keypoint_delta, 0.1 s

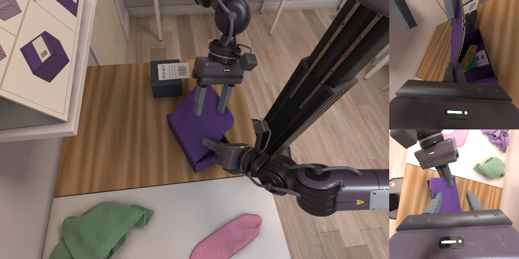R 54 442 292, -15 86 -49, -87 -35 -34, 60. L 58 539 244, -65 49 57, 73 61 30, 6. Base. Camera 668, 3 88 47, 100 -4 0

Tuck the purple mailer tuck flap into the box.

R522524514504500501496497498 L512511506483493489494497494 B500500500
